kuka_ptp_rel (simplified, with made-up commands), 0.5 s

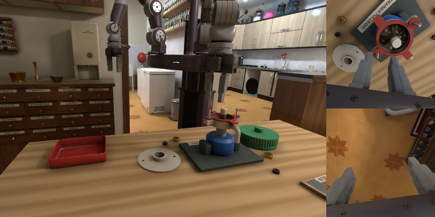R joints 16 9 27 124 0 20 -16, 321 -260 226, 0 0 -100, 0 100 0, 94. L joints 38 29 30 85 1 36 -28, 392 447 196, 1 0 -100, -19 98 0, 29. Torso joints 804. Base. Camera 873 717 305, -68 -68 -27, -72 70 3

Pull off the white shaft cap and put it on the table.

L: PTP_REL {A1 3.78, A2 -0.47, A3 1.26, A4 1.47, A5 -0.02, A6 -2.26, A7 -3.76}
